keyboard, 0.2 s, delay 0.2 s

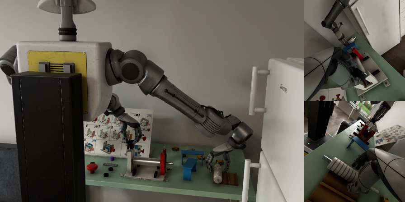R 342 664 1426, 0 100 0, -98 0 20, 53, tips 13 16 134, 25 86 135, 6 86 135, -11 86 132. L -103 536 1483, 0 100 0, -98 0 19, 22, tips 15 -31 134, 25 -69 135, 7 -69 135, -11 -69 132. Base. Camera 707, 0 21 98, 100 -1 0

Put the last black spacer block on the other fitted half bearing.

L> f3 x15
